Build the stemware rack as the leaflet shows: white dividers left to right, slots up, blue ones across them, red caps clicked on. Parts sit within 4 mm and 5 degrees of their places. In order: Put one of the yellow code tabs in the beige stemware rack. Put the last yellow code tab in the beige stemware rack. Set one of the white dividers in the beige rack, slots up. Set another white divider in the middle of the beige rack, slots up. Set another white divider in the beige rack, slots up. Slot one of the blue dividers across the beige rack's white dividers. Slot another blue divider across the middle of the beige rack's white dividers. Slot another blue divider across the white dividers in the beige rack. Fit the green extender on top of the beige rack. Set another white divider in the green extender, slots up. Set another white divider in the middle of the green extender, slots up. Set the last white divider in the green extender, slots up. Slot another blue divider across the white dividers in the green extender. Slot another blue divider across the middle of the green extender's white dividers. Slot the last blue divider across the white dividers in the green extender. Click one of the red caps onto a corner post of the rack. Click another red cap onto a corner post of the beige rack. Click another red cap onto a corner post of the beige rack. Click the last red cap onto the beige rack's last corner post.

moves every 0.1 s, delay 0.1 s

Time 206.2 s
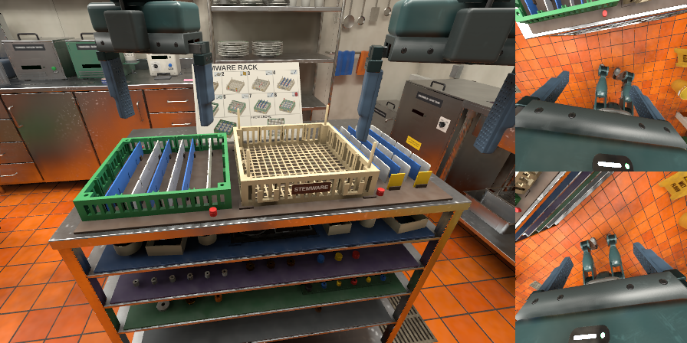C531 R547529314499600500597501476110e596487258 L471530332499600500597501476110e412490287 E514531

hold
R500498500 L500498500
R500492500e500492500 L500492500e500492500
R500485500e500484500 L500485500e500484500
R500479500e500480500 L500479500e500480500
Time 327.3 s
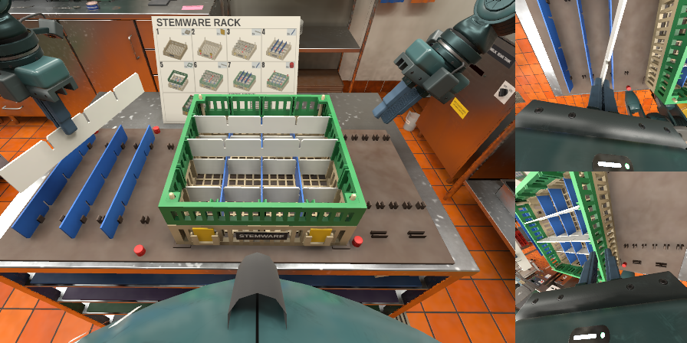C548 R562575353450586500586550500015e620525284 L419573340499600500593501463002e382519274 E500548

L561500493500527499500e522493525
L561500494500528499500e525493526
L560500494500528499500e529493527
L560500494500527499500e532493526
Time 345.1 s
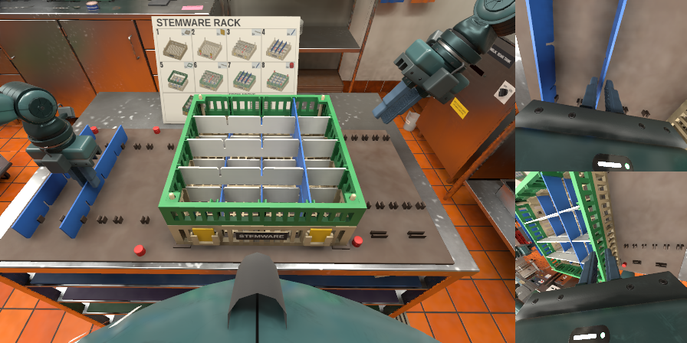C548 R562575353450586500586550500015e620525284 L405616342500600500600500500010e381532276 E500548

hold
hold
hold
L500492500
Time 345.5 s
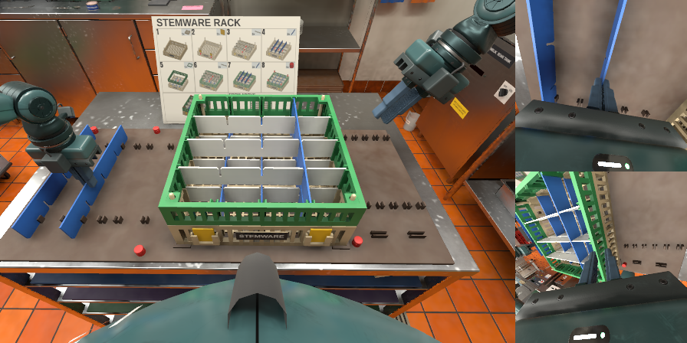C548 R562575353450586500586550500015e620525284 L405615342500600500600500500002e381532276 E500548

L500482500
L501466500
L502453500
L507445500e499482494
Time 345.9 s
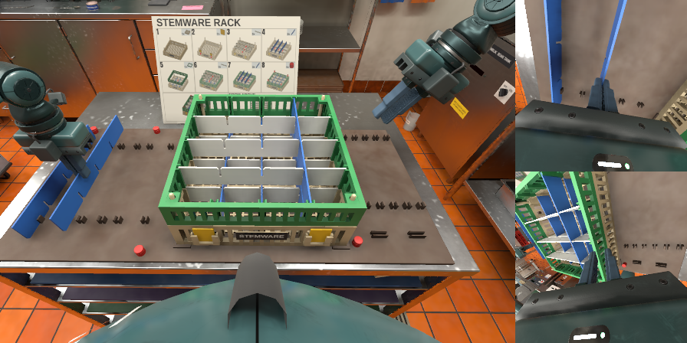C548 R562575353450586500586550500015e620525284 L405604342500600500600500500002e380530274 E500548

L514444500500500500500e503479499
L526447500e507479504
L538455500e511481510
L548467500e516482516
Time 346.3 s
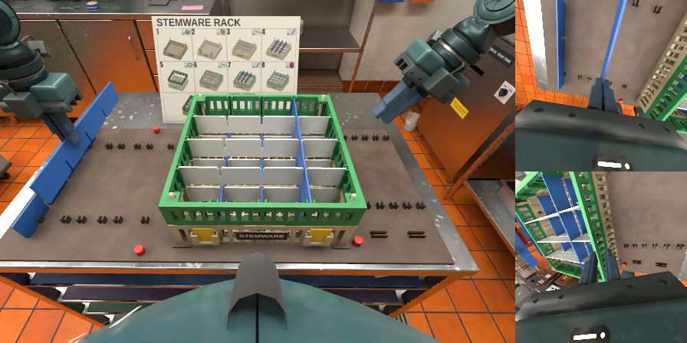C548 R562575353450586500586550500015e620525284 L414580342500600500600500500002e381521273 E500548

L555478500e521483521
L558489500e524486524
L560496500e527490526
L561499500e531491527
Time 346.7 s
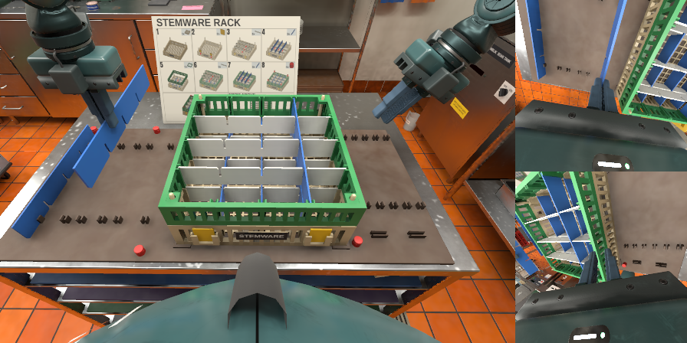C548 R562575353450586500586550500015e620525284 L438572342499600500600501500002e390514282 E500548

L562500500e535491526
L561500500e538492525
L561500500e540495524
L561499500e543496522
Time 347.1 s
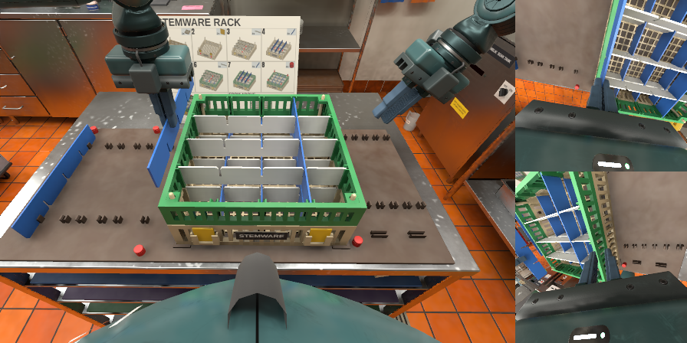C548 R562575353450586500586550500015e620525284 L465572343499600500600501500002e405510294 E500548

L561500500e546498520
L560500500e548499517
L556501500e547499513
L545503500e538501508
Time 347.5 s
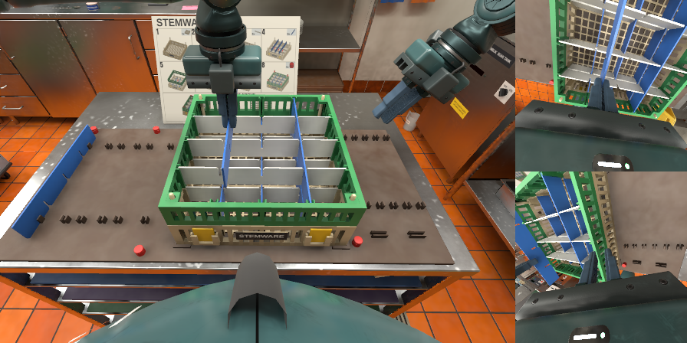C548 R562575353450586500586550500015e620525284 L492572343499600500600501500002e426509304 E500548

L532506500502501499500
L516511500503500499500
L505514499504500500500
L500510500
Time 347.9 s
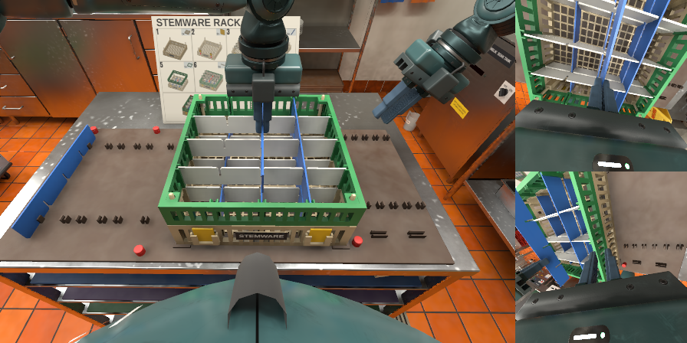C548 R562575353450586500586550500015e620525284 L504576343500600503600500500002e438510307 E500548

hold
hold
hold
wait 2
L500503500
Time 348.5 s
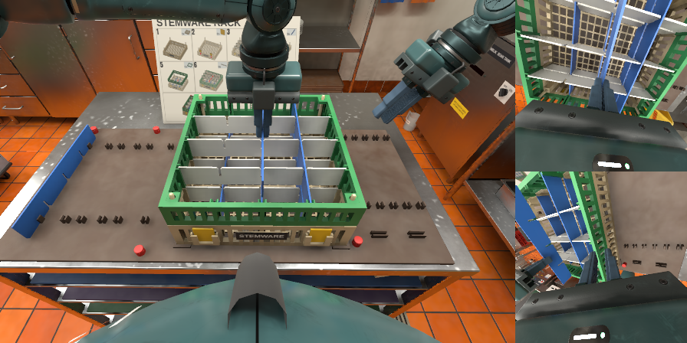C548 R562575353450586500586550500015e620525284 L504577343500600505600500499002e438511307 E500548

L500506500
L500507500
L500506499
L500505498
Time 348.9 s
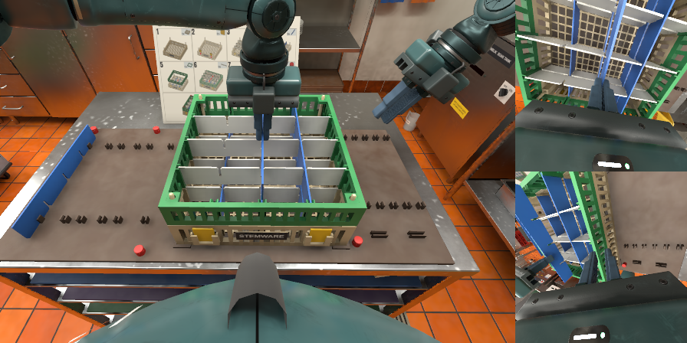C548 R562575353450586500586550500015e620525284 L504580343500600505600501499002e438512307 E500548

L500504498
L500504499499500500500
L500505500498500500500
L500507501498500500500
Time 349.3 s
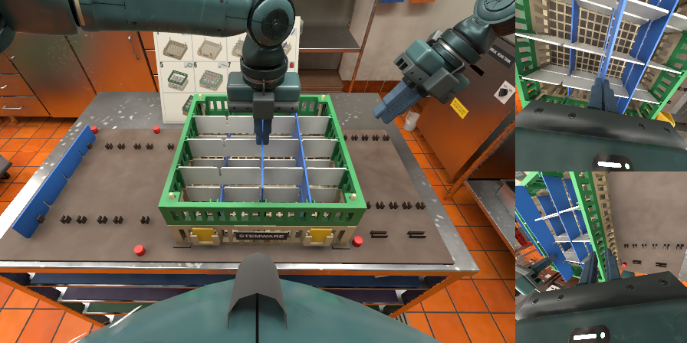C548 R562575353450586500586550500015e620525284 L504582342499600504600501499002e438513308 E500548

L500510501498500500500
L500513501
L500516501499500500500
L500516501e502506502
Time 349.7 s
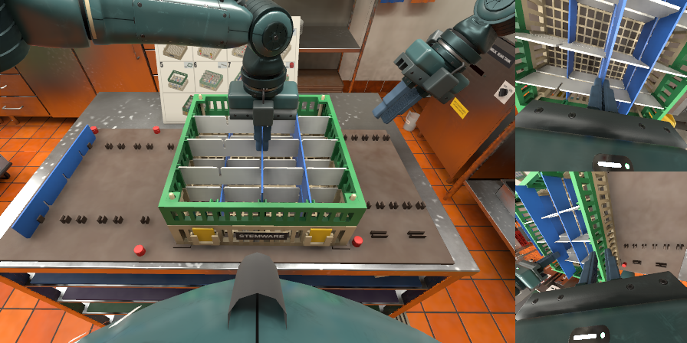C548 R562575353450586500586550500015e620525284 L504587343499600501600501499002e439516309 E500548

L500515500e502504501
L500511500
L500507500
L500503500
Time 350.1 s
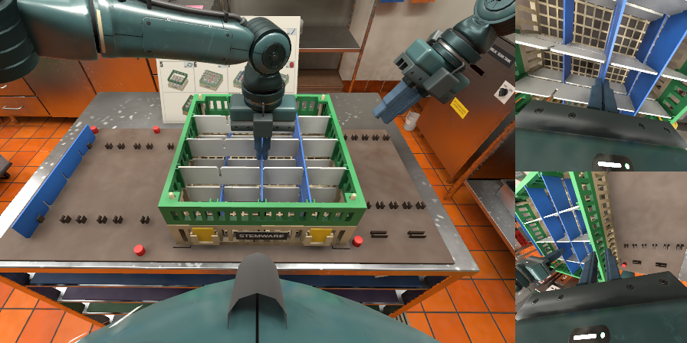C548 R562575353450586500586550500015e620525284 L504593343499600500600501499002e439518309 E500548

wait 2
L500500500
hold
L500500500500500500513
hold
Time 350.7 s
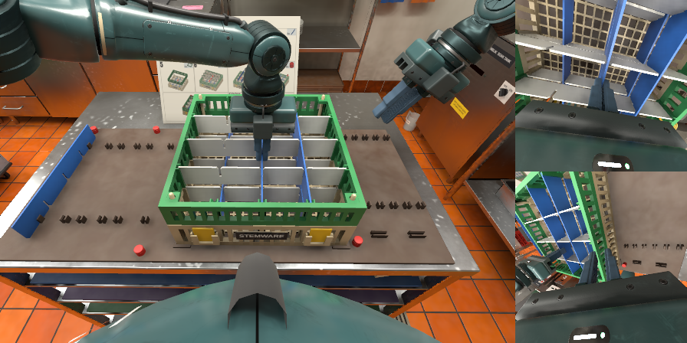C548 R562575353450586500586550500015e620525284 L504593343499600501600501499002e440519309 E500548

hold
hold
hold
hold
L500492500
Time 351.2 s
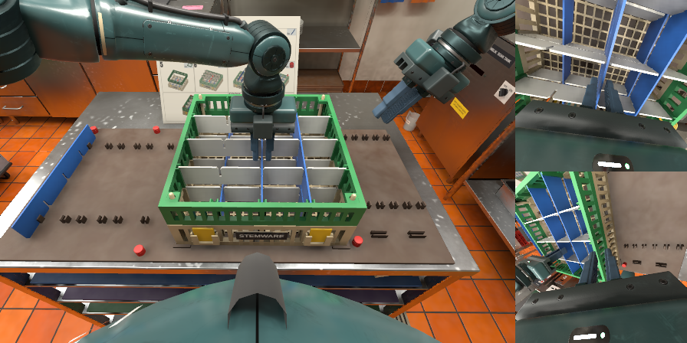C548 R562575353450586500586550500015e620525284 L504593343499600501600501499015e440519309 E500548

L498483500
L491474500
L480471500
L463481500e466487490
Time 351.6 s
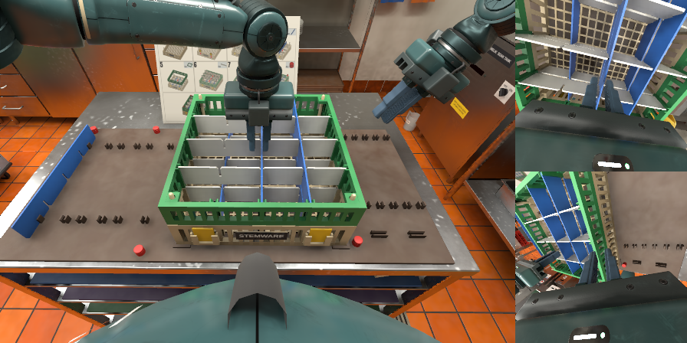C548 R562575353450586500586550500015e620525284 L501585343499600501600501499015e437516308 E500548

L448494500e456492488
L441501501e451498485
L439503501e451503482
L439503500500500500500e453505479
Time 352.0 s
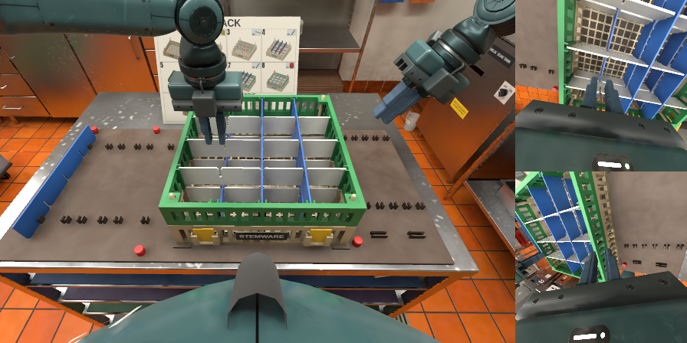C548 R563575353450586500586550500015e620525284 L478582343500600501600500499015e419512303 E500548

L439504500e456505476
L439504500e460506475
L439504500e463508474
L439503500e467508473
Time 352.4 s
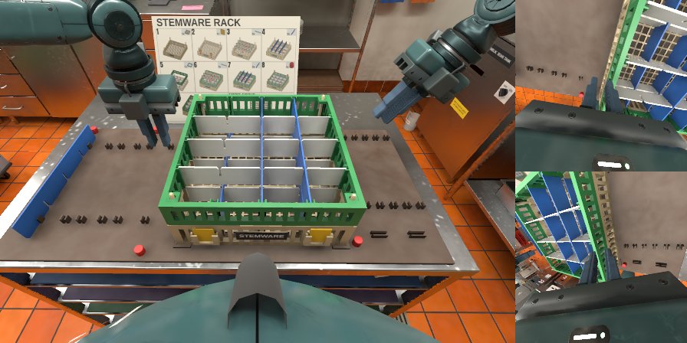C548 R562575353450586500586550500015e620525284 L451584342500600501600500500015e399515292 E500548

L438504500e471509473
L439503500e474510474
L439503500e478510476
L439504501e481510477
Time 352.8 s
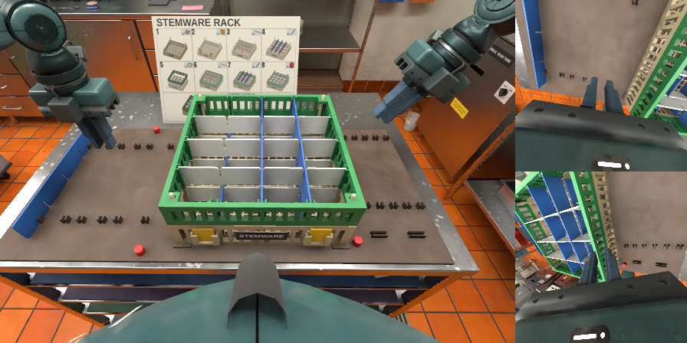C548 R562575353450586500586550500015e620525284 L423585342500600501600500499015e386519280 E500548

L439504501e484510478
L438504500e488508483
L440505500
L449512500
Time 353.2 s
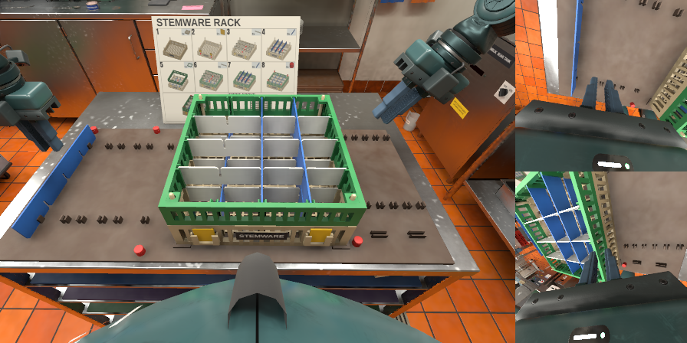C548 R562575353450586500586550500015e620525284 L393587342500600500600500499015e377524268 E500548

L459523500
L475536501
L490543500
L498536500
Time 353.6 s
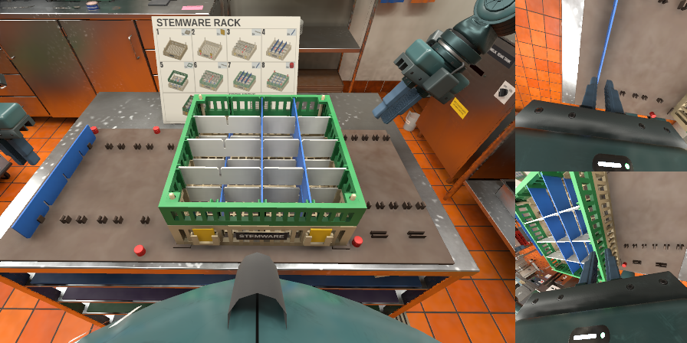C548 R563575353450586500586550500015e620525284 L381599341500600500600500499015e376528268 E500548

L500523500500499500500e503502507
L501510500e502499504
L501502501
hold
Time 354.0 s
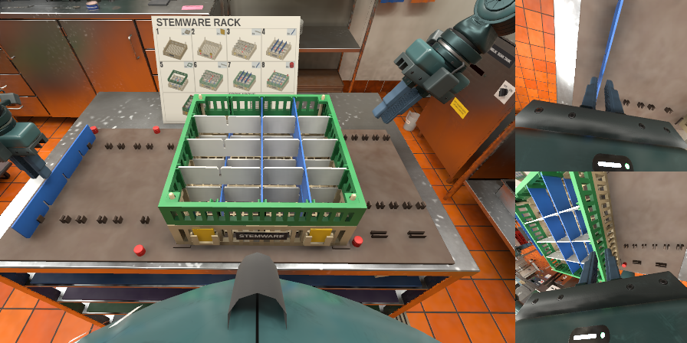C548 R562575353450586500586550500015e620525284 L381608341500600500600500500015e377531270 E500548

hold
L500507500
L500514500
L500517500
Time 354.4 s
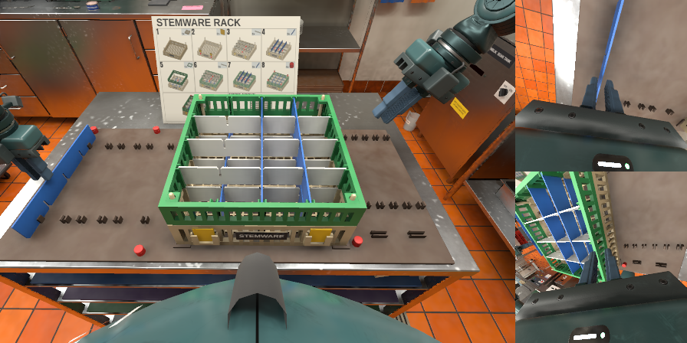C548 R562575353450586500586550500015e620525284 L381610342500600500600500500015e377531270 E500548

L500516500
L500509500
hold
hold
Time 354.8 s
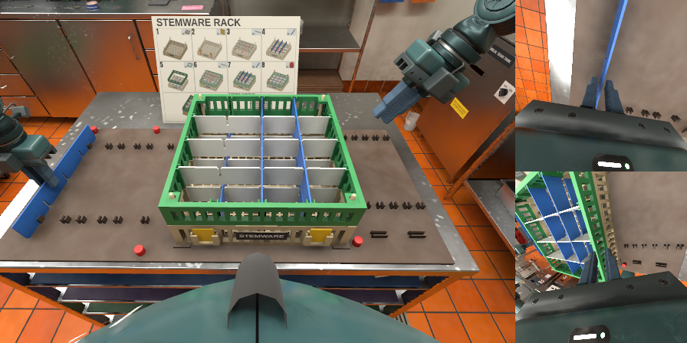C548 R562575353450586500586550500015e620525284 L381615342500600500600500500015e378533271 E500548

L500500500500501500485
hold
hold
hold
hold
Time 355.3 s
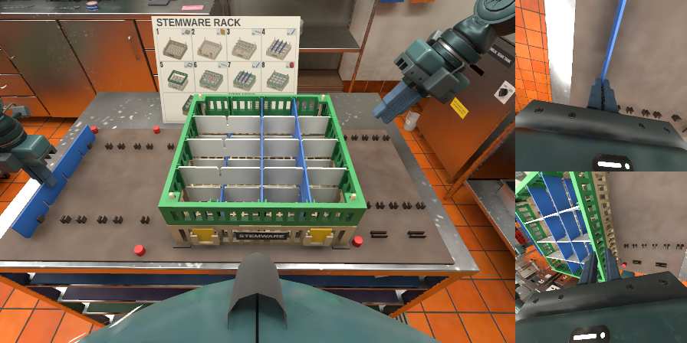C548 R562575353450586500586550500015e620525284 L381615342500600500600500499003e378533271 E500548

hold
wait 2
L500493500
L500484500
L500469500
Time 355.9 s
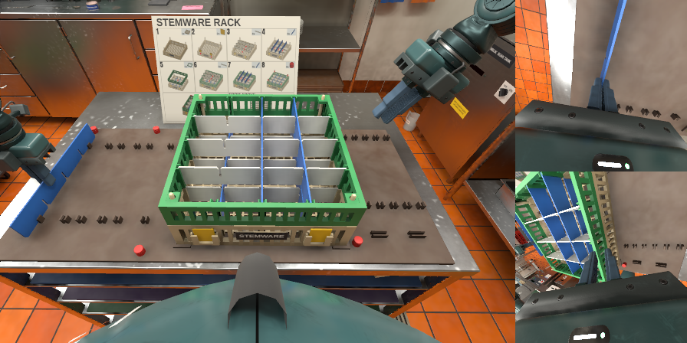C548 R562575353450586500586550500015e620525284 L381613342500600500600500499002e378533271 E500548

L501457500
L506449500e498484492
L511447500e500482494
L520448500e502483498
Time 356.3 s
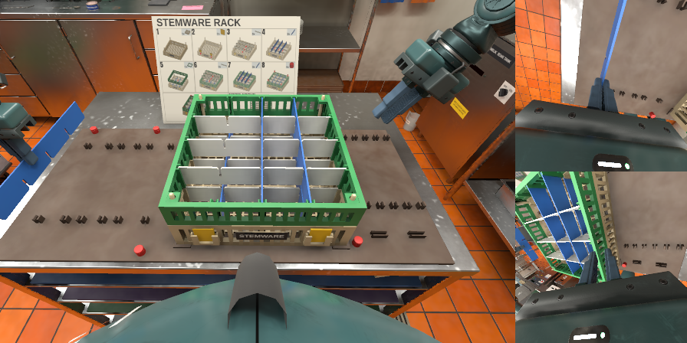C548 R562575353450586500586550500015e620525284 L382594342500600500600500499002e376528268 E500548

L531454500e504485502
L542464500e507484507
L549474500
L554484500
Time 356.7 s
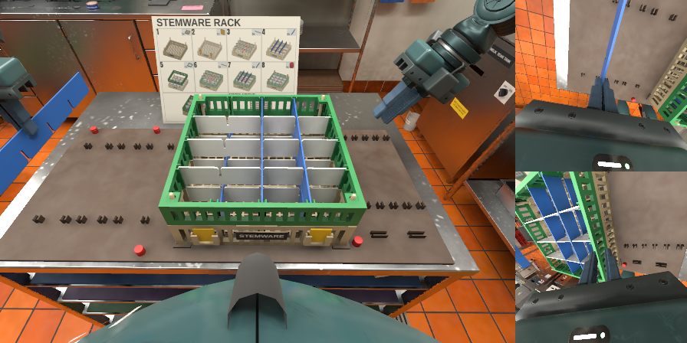C548 R562575353450586500586550500015e620525284 L398575342500600500600500499002e378521268 E500548

L556492500
L557497500e516488519
L557499500
L557500500
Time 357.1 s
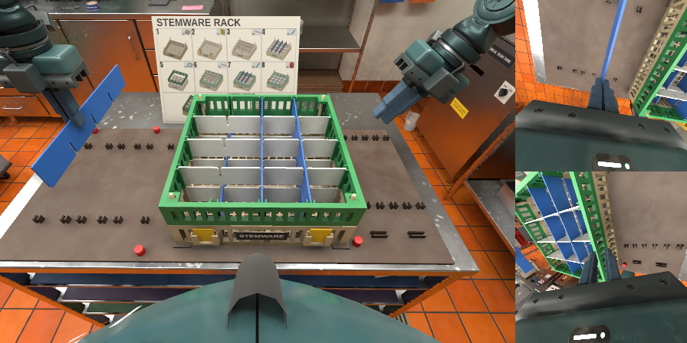C548 R562575353450586500586550500015e620525284 L423572342500600500600500500002e384516276 E500548

L558501500
L558500500e529489525
L557500500e532488524
L557500500e534491524
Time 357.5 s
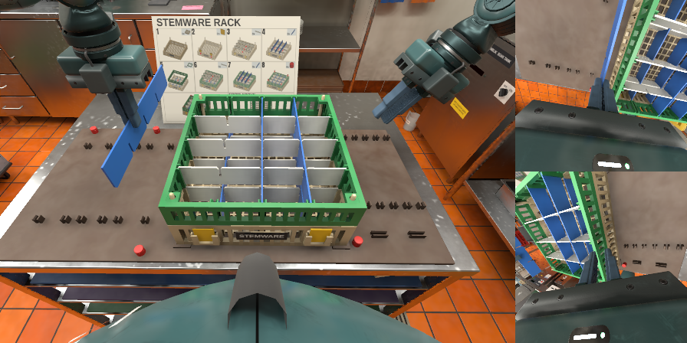C548 R562575353450586500586550500015e620525284 L448572342500600500600500500002e395511287 E500548

L557500500e536494523
L555500500e538495521
L552500500
L540503500501500500500
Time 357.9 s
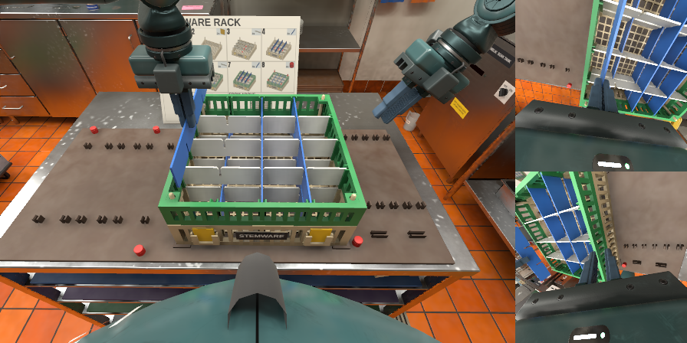C548 R562575353450586500586550500015e620525284 L473572343500600500600500500002e411508297 E500548

L526507500502500500500
L513511500503500500500
L504513500504500499500
L500509500
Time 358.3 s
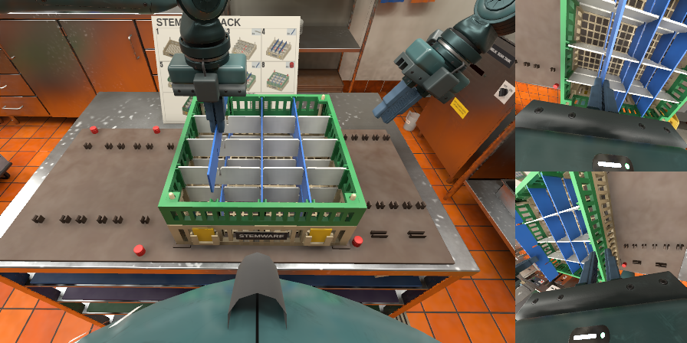C548 R562575353450586500586550500015e620525284 L484576343499600503600501500002e421509302 E500548

hold
hold
L500503500500500501500
L500506500
L500507500
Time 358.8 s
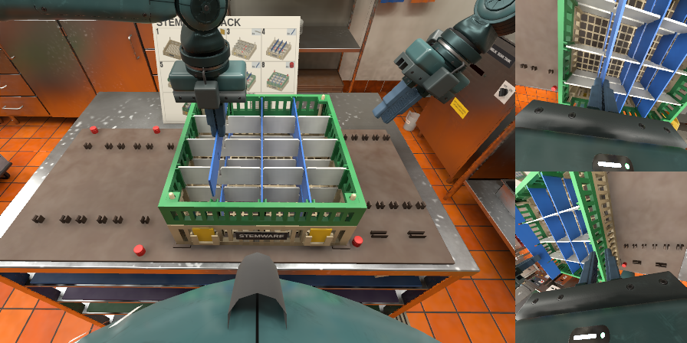C548 R562575353450586500586550500015e620525284 L483578343499600504600501500002e420510302 E500548

L500506500
L500505499
L500504498
L500504499499500500500
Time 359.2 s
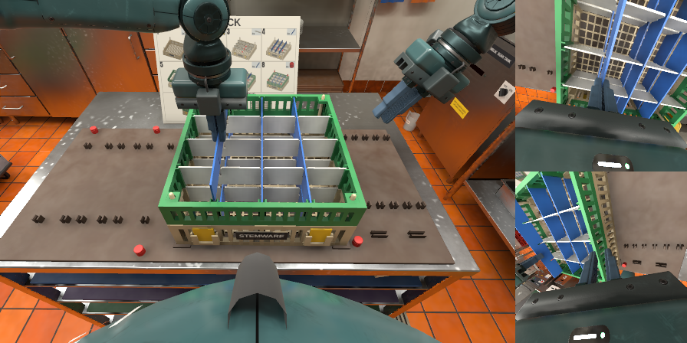C548 R562575353450586500586550500015e620525284 L483580343499600505600501500002e420511303 E500548

L500504500498500500500
L500507500498500500500e503501502
L500510501498500500500
L500513501498500500500
